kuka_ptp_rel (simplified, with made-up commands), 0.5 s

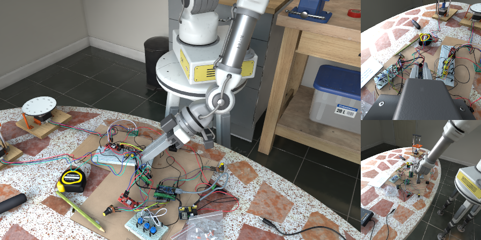R joints -101 53 -25 112 -72 34 166, 282 436 78, 79 3 -61, -12 -97 -20, 10. Torso joints 263. Camera 313 984 625, -18 -77 -62, -97 22 1

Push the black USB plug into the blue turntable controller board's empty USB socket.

PTP_REL {A1 0.14, A2 0.08, A3 0.87, A4 -0.18, A5 -0.50, A6 1.56, A7 0.44}
GRIP(5.4)
